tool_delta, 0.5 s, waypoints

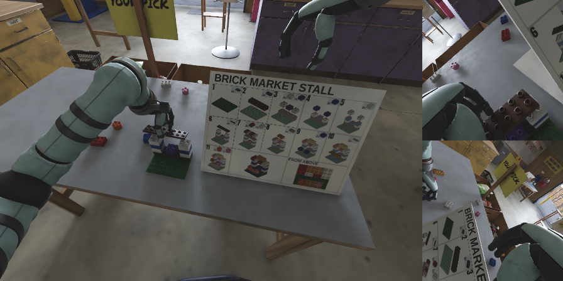R 168 149 331, 0 100 0, -49 0 87, 52, tips 13 7 104, 18 71 105, 3 71 105. L -122 375 342, 8 96 -27, -20 -25 -95, 16, tips 14 -19 91, 14 -58 92, 5 -37 55. Base. Camera 1271, 1 77 64, 100 -2 0

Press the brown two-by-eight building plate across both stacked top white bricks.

R500500500500500501501t500501500i500500500m500500500 L504498507500500500485t500498499i501505498m500500501 B500500500
